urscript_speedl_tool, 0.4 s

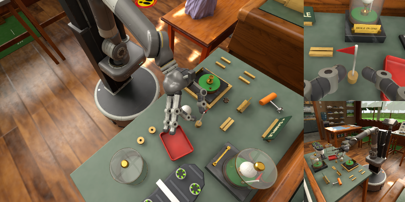R 115 560 251, 49 56 -67, -79 -5 -62, 24, tips 0 -25 176, 30 125 157, 0 22 178, -30 123 159. Base. Camera 1501, -7 88 48, 100 8 0

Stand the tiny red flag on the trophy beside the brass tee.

speedl(in_tool([0.022, 0.001, 0.031, 0.02, 0.02, -0.01]), a=5)
rq_move(215)
set_thumb([0.000, 0.000, 0.000])
set_index([0.000, 0.000, 0.000])
set_middle([0.000, 0.000, 0.000])
set_ring([0.000, 0.000, 0.000])
set_base([0.000, 0.000, 0.000])
